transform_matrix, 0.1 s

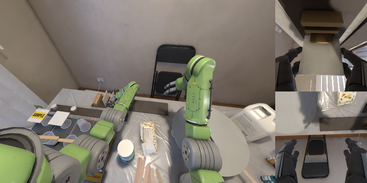R 553 -171 303, 34 2 -94, 0 100 2, 126, tips 18 -74 147, 18 74 147, -18 74 147, -18 -74 147. L 614 306 69, 0 77 -64, -100 0 0, 98, tips 18 58 147, 18 -56 147, -18 -50 147, -18 50 147. Base. Camera 112 11 777, 65 9 -75, 14 -99 0
right matrix: -0.940 -0.003 0.341 0.553 0.004 1.000 0.018 -0.171 -0.341 0.018 -0.940 0.303; gripper: 0.126; thumb: 0.018 -0.074 0.147; index: 0.018 0.074 0.147; middle: -0.018 0.074 0.147; ring: -0.018 -0.074 0.147
left matrix: 0.002 -1.000 -0.004 0.614 -0.643 -0.004 0.766 0.306 -0.766 0.001 -0.643 0.069; gripper: 0.098; thumb: 0.018 0.058 0.147; index: 0.018 -0.056 0.147; middle: -0.018 -0.050 0.147; ring: -0.018 0.050 0.147
base: 0.000 0.000 0.000

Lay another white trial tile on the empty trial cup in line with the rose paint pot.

right matrix: -0.940 -0.003 0.342 0.553 0.003 1.000 0.017 -0.171 -0.342 0.017 -0.940 0.303
left matrix: 0.002 -1.000 -0.003 0.614 -0.643 -0.004 0.766 0.306 -0.766 0.000 -0.643 0.071; gripper: 0.080; thumb: 0.018 0.047 0.149; index: 0.018 -0.035 0.148; middle: -0.018 -0.034 0.147; ring: -0.018 0.034 0.147
